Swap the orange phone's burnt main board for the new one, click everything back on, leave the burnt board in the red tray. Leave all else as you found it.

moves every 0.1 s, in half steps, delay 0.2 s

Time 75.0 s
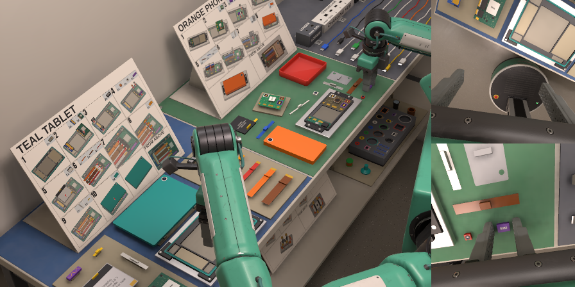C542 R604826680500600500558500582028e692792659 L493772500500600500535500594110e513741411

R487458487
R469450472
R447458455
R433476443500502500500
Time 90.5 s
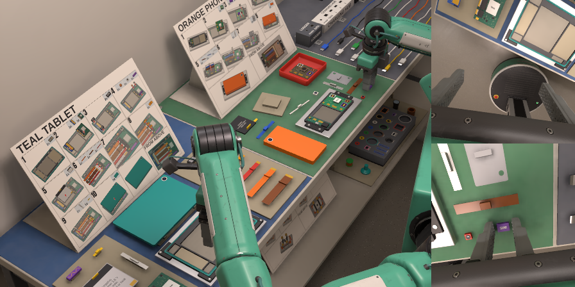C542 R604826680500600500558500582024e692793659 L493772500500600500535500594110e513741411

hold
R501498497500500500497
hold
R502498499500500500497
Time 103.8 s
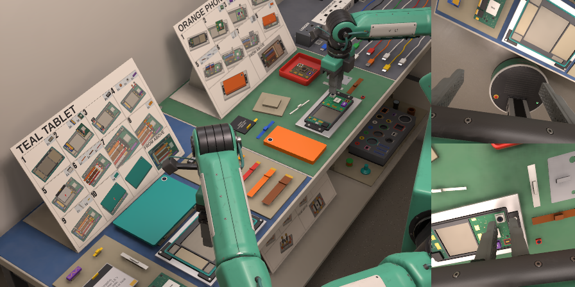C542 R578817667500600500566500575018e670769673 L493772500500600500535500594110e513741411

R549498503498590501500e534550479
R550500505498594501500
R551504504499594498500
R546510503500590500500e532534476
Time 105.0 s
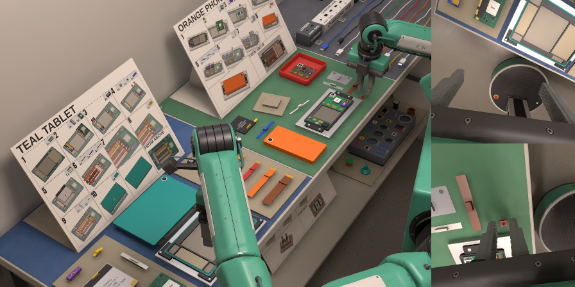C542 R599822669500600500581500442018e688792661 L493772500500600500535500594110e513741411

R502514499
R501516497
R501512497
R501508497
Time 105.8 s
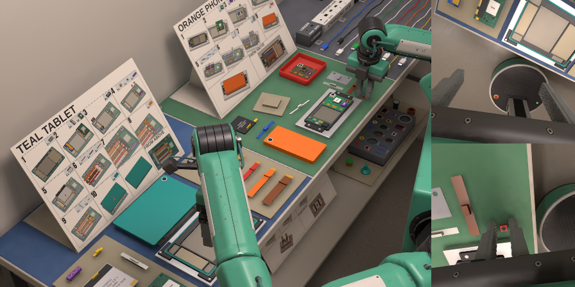C542 R599826669500600500582500442018e688792661 L493772500500600500535500594110e513741411

R501498497500500500496
R502498499500500500497
hold
R502498499500500500497
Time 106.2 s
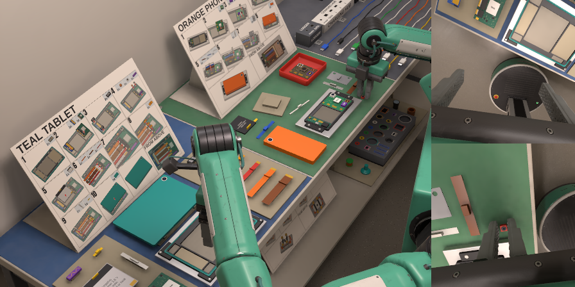C542 R599826669500600500582500442012e688792661 L493772500500600500535500594110e513741411

hold
hold
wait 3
R501494497
R501484497
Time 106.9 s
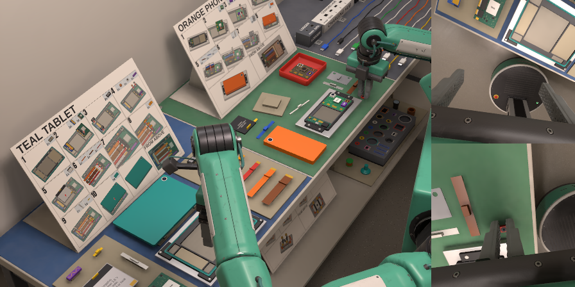C542 R599826669500600500582500442010e688792661 L493772500500600500535500594110e513741411

R501472497
R492458491
R478450483
R455464469
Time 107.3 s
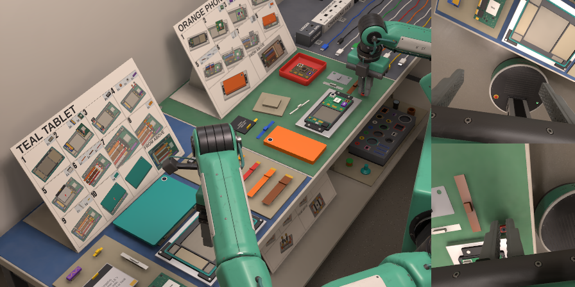C542 R598822669500600500582500442010e688792661 L493772500500600500535500594110e513741411

R442486458
R450510465
R470522478
R489518490
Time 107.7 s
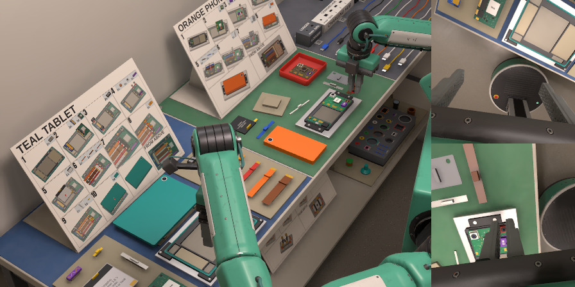C542 R588817662501600500582500442010e678780669 L493772500500600500535500594110e513741411

hold
R501500497
hold
R501500497501500502495
R502502499501502502495
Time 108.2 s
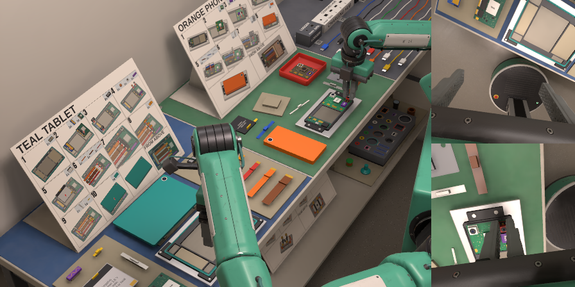C542 R586820661500600500582500442010e677778670 L493772500499600500535500594110e513741411

R502504499500502500495
R502506499
R502506499
R502506499
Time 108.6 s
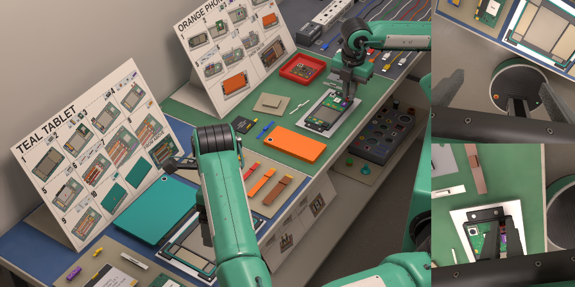C542 R586820661500600500581500441009e677779669 L493772500500600500535500594110e513741411

R502506499
R502510499
R502512499
R502514499
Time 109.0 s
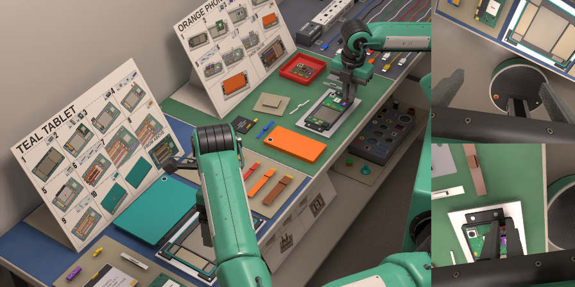C542 R586822661500600500581500441009e678779669 L493772500500600500535500594110e513741411

R501510497
R501506497
R501502497
R501500497
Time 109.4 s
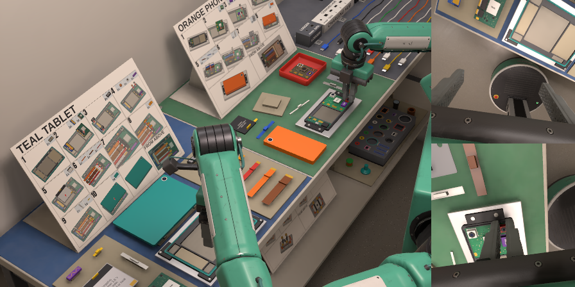C542 R586822661500600501581500441009e678779669 L493772500500600500535500594110e513741411

hold
hold
R502498499
hold
hold
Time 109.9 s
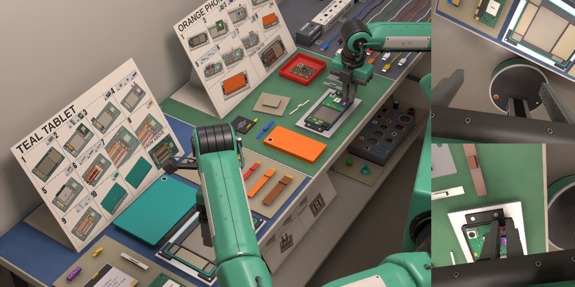C542 R586822661500600500581500441009e677779669 L493772500500600500535500594110e513741411

hold
R501498497500500500510
R501498497500500500509
hold
hold
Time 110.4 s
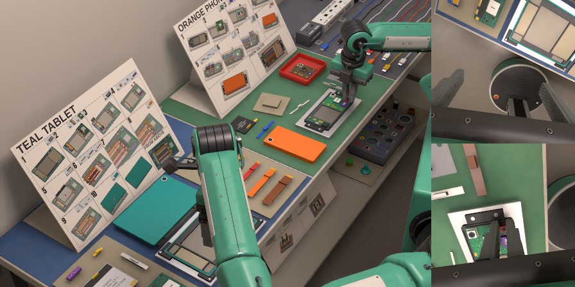C542 R586822661500600500581500441019e678779669 L493772500500600500535500594110e513741411

hold
R502496499
R502492499
R502480499
R491472494
R465470484
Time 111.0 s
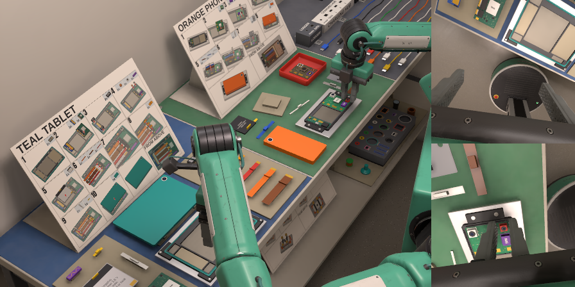C542 R586821661500600500581500441018e678779669 L493772500500600500535500594110e513741411

R434476477
R413486468
R406494464500498500495
R404496465e384390509
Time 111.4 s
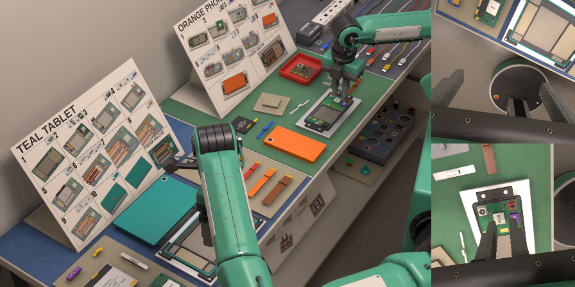C542 R574816657500600500581500441018e665761675 L493772500499600500535500594110e513741411

R404498465
R404500465
R401498464
R401498464
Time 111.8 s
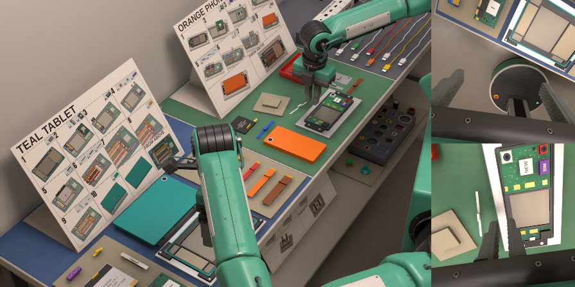C542 R556816651501600501581499442013e647745676 L493772500499600500535500594110e513741411

R403498463499498503500e387448468
R404498465e390454461
R402498466
R402502466
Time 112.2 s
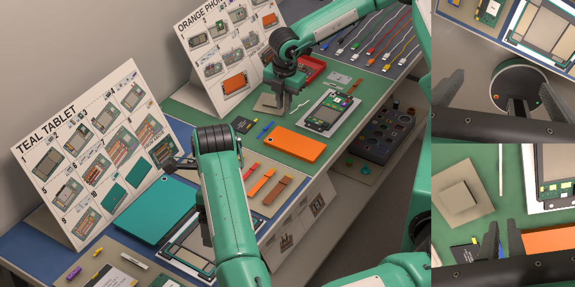C542 R535816644501600500582500442013e622732671 L493772500500600500535500594110e513741411

R414512470
R437522477
R464524487
R488514496
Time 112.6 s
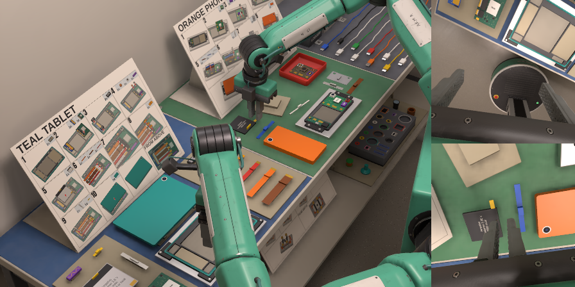C542 R516817638501600501582500442013e601727663 L493772500500600500535500594110e513741411

R500504500
hold
hold
hold
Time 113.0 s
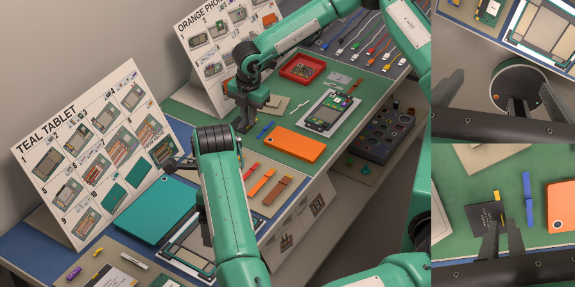C542 R513820637500600500582500443013e596729661 L493772500499600500535500594110e513741411

hold
R503498501
R504498502
hold
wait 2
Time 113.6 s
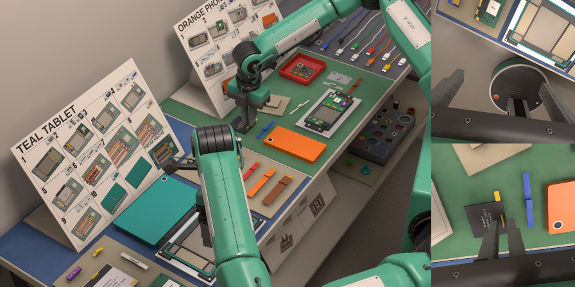C542 R513820637500600500582500443013e596729661 L493772500500600500535500594110e513741411

R500506500
R500516500
R502518499
R502512499
R502506499
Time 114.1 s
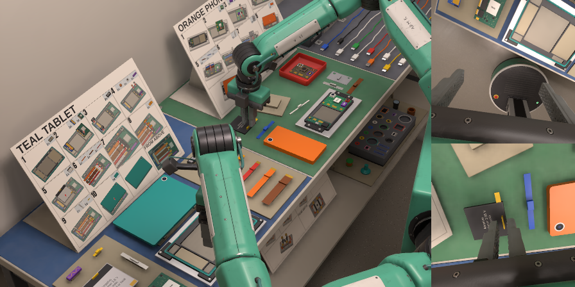C542 R513822638500600500582500443013e595729661 L493772500500600500535500594110e513741411

hold
R503500501
R502500499500500500487
hold
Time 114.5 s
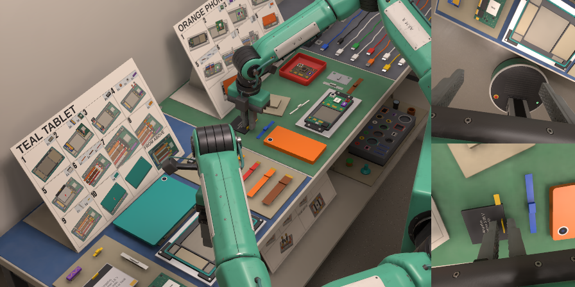C542 R513824638500600500582500443013e595730661 L493772500500600500535500594110e513741411

R502498499
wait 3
R502494499
R502484499e502504503
R504472500
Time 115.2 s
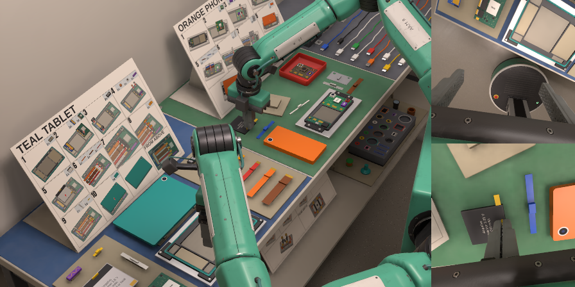C542 R513824638500600500582500443001e595730661 L493772500500600500535500594110e513741411

R521460504
R542450503
R570460504
R590476506
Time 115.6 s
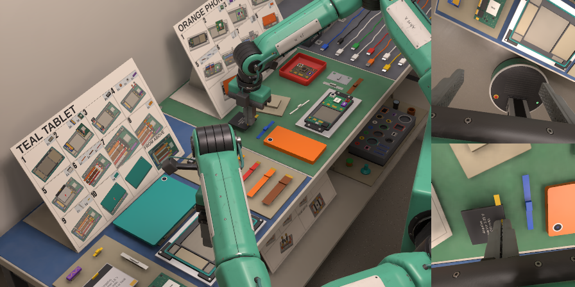C542 R514820638500600500582500443001e598729662 L493772500500600500535500594110e513741411

R600492510e588510533
R601496509
R602500511
R604498510
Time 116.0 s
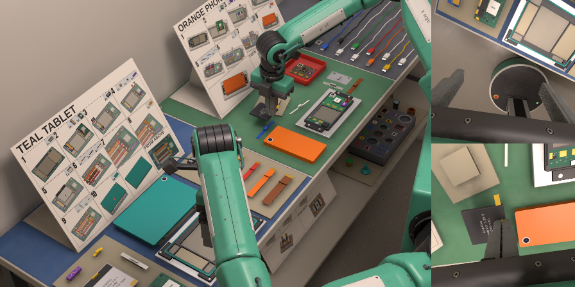C542 R531814639499600500582501443001e614727667 L493772500500600500535500594110e513741411

R603500508500502500500
R603500508e603556519
R601506509e604576517
R597512509
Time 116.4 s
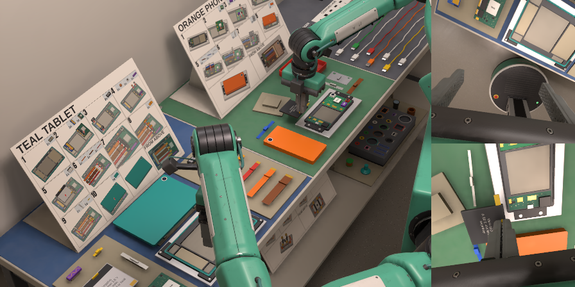C542 R552814641499600500582501442001e636733673 L493772500500600500535500594110e513741411

R574522507
R546528503501502497500
R522520501
hold
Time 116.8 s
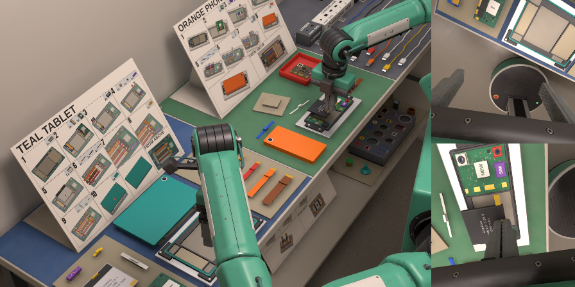C542 R571817642499600500581501442001e658751675 L493772500500600500535500594110e513741411

hold
hold
R502498499498500497500
R502498499496500493500
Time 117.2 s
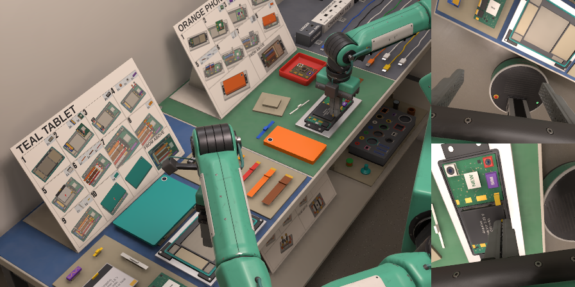C542 R574819642500600500581500441001e660754675 L493772500500600500535500594110e513741411

R502502499
R502504499
R502504499
R502504499
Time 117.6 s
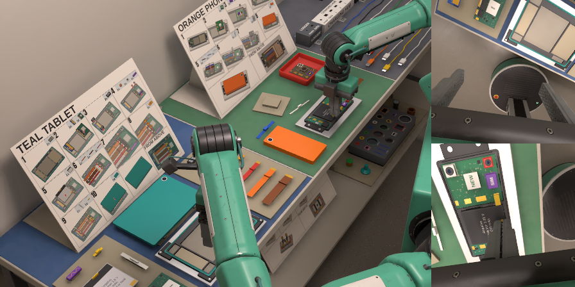C542 R574820642503600498581496441001e658752675 L493772500500600500535500594110e513741411

R502506499
R502510499
R502512499
R502516499
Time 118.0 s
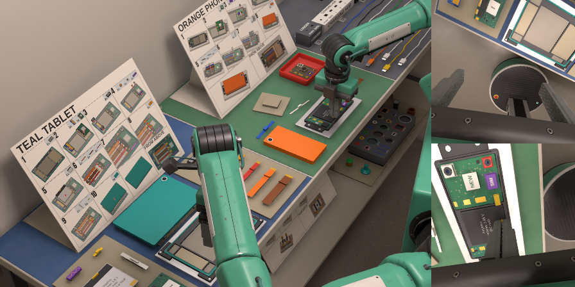C542 R574821642503600498581497441001e658752675 L493772500500600500535500594110e513741411

R502516499
hold
R502510499501500502500
R502502499503500505500
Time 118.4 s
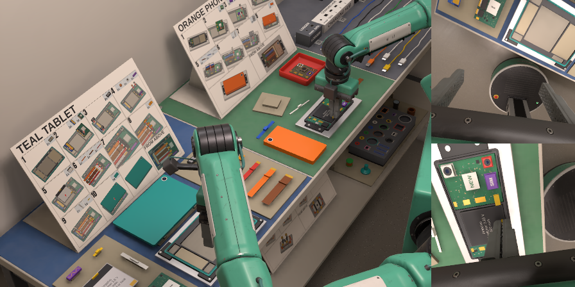C542 R574821642503600499581497441001e658752675 L493772499500600500535500594110e513741411

R502500499503500505500
hold
hold
hold
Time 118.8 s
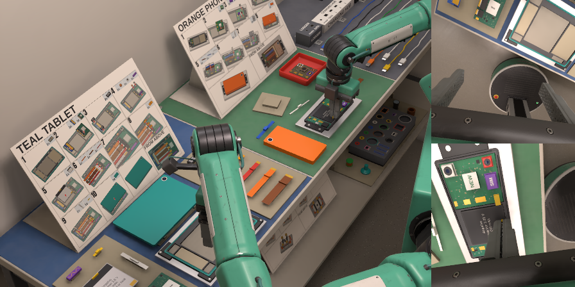C542 R574821642500600500581500441001e659753675 L493772500500600500535500594110e513741411

R502502499500500500512
hold
hold
hold
R502496499
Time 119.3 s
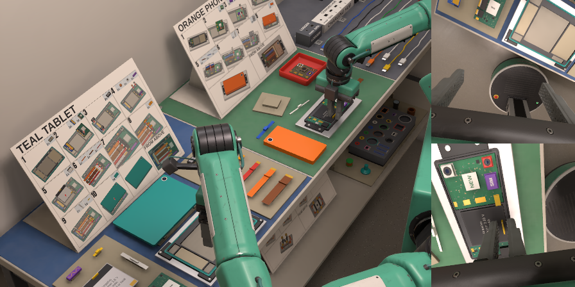C542 R573822642500600500581500441013e659754675 L493772500500600500535500594110e513741411

R502494499
R502488499
R502478499
R493472504500490500500
R477474516500474500500
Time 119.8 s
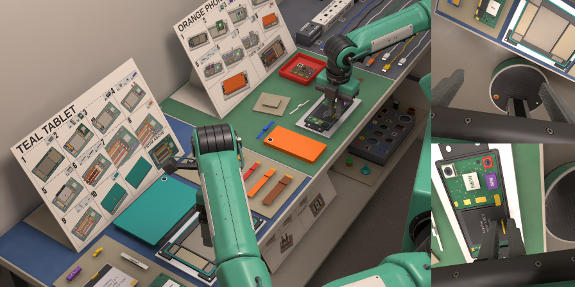C542 R574820642500600500581500441013e660754675 L493772500500600500535500594110e513741411

R461482528500450500500
R451490534500426500500e456462501
R446494538502408499509
R447498539500398500500
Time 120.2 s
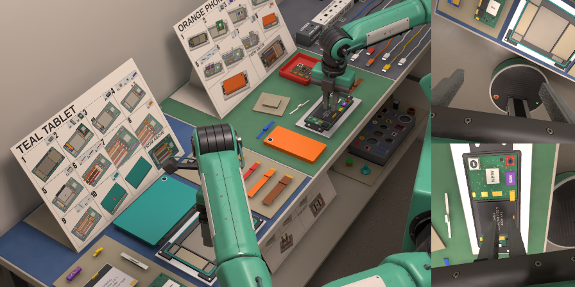C542 R569816646500600500591500458013e656749675 L493772500499600500535500594110e513741411

R447502539501396502500
R448510538501398502500
R456518531503412501500e451490500
R472524519502436499500
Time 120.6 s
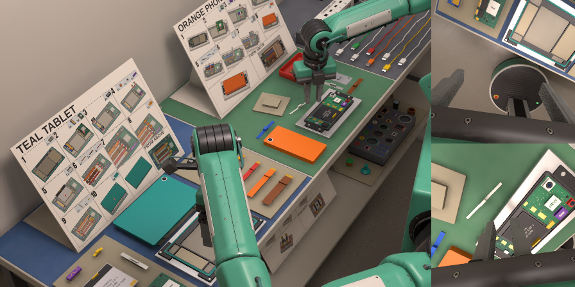C542 R558816654500600500596500526022e646741675 L493772500500600500535500594110e513741411

R488520507500460500500
R497508502
hold
hold
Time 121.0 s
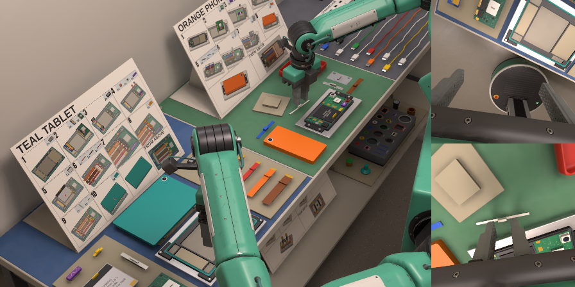C542 R551821659500600500572500569022e639740675 L493772500500600500535500594110e513741411

hold
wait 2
R502496496
hold
hold
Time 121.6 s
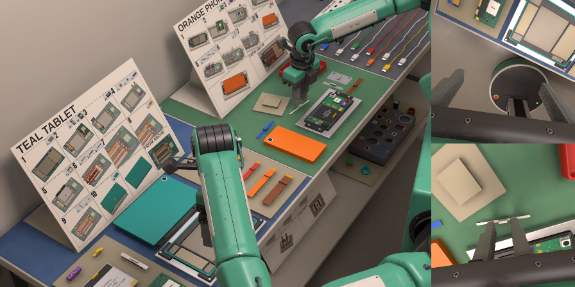C542 R551821659500600500571500570022e639740675 L493772500500600500535500594110e513741411

hold
R502508499
R501516497
R501516497
R502512499
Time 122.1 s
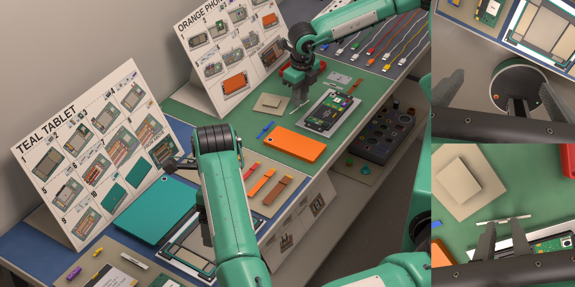C542 R551822659500600500571500570022e639740675 L493772500500600500535500594110e513741411

R502508499
hold
hold
R502498499500500500478
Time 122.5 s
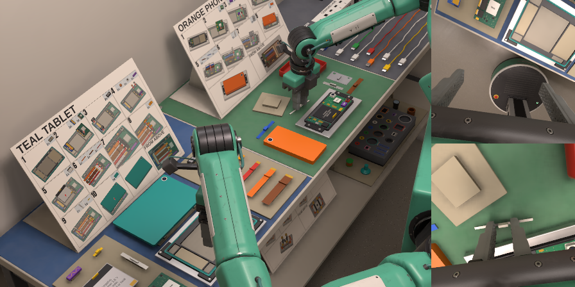C542 R551825659500600500571500570022e638741675 L493772500500600500535500594110e513741411

hold
hold
hold
hold
hold
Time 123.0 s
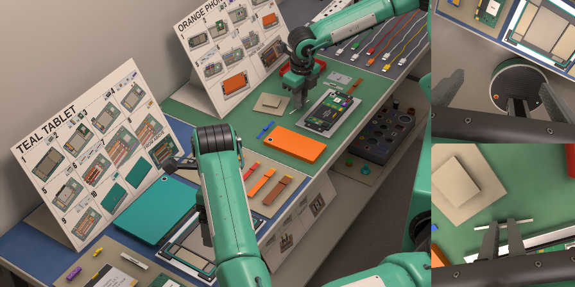C542 R551825659500600500571500570013e638741675 L493772500500600500535500594110e513741411

R502496499
R502486499
R503472498
R511456491500496500500
R521450485500490500500
R542464472502484499500
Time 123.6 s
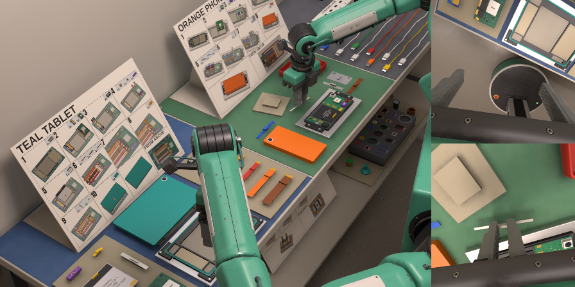C542 R551821659500600500571500570013e639740675 L493772500500600500535500594110e513741411

R558488460502480499500
R549512466500482500500
R530524480500486500500e516526504
R512520493
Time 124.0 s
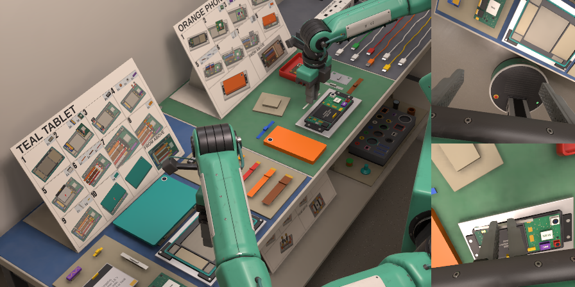C542 R560816653500600501562500578013e647742675 L493772500500600500535500594110e513741411

hold
hold
hold
R502500496
R501504497
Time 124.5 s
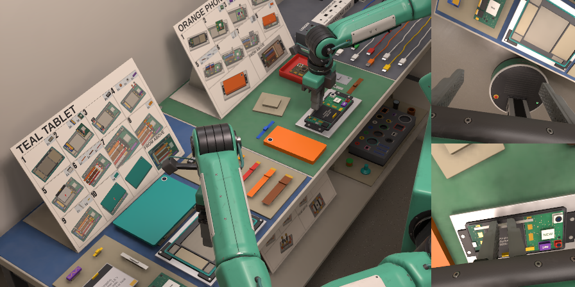C542 R562819651500600500559500581013e650746676 L493772500500600500535500594110e513741411

R502506499
R502506499
R502506499
R502508499
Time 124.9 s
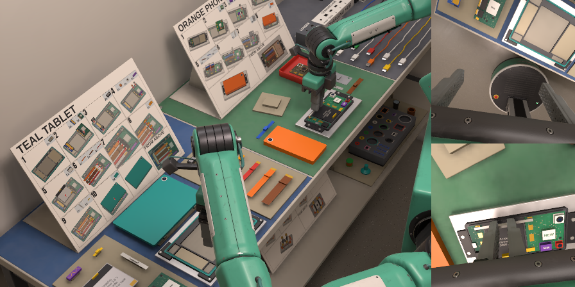C542 R562820651500600501559500581013e650746676 L493772500500600500535500594110e513741411

R502512499
R502514499
R502514499
hold
